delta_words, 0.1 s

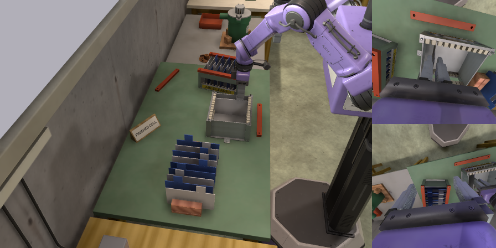R 368 652 1295, 0 100 0, -21 0 -98, 94. L 208 823 1109, 0 100 0, -18 0 -98, 13. Base. Camera 944, -1 66 75, 100 2 0

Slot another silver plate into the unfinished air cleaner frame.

R right 0 L left 9 up 50 near 17 B500500500
